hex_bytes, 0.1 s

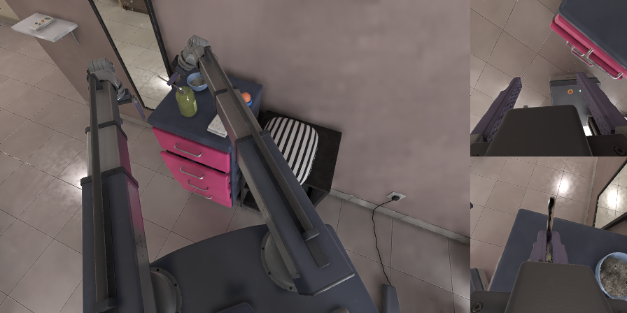R -281 628 766, -64 76 14, 22 0 98, 6. L -432 685 605, 0 100 0, 95 0 30, 80. Camera 799, 0 85 52, 100 0 0

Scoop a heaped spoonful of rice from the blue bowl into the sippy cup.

83F8027A38028AC803FF88007FF800800800800000
